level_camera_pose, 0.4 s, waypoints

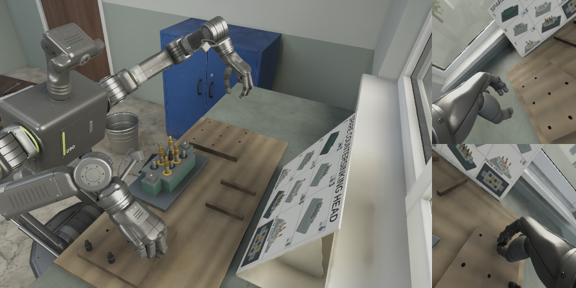R -116 585 386, 0 100 0, 89 0 -45, 7, tips 15 34 125, 24 54 125, 6 57 125, -10 40 66, -22 39 60. L 95 469 943, 0 100 0, -89 0 45, 37, tips 15 -21 124, 24 -72 125, 6 -73 125, -10 -40 66, -21 -39 60. Base. Camera 633, 3 60 80, 100 -5 0
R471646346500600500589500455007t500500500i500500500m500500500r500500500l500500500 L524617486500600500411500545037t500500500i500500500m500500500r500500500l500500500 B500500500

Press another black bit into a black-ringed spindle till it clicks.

R471644347500600500589500455000t500509498i499498499m499495498r500500495l501500496 L524617486500600500411500545036t501500500i500500501m499501500r500500499l500500499
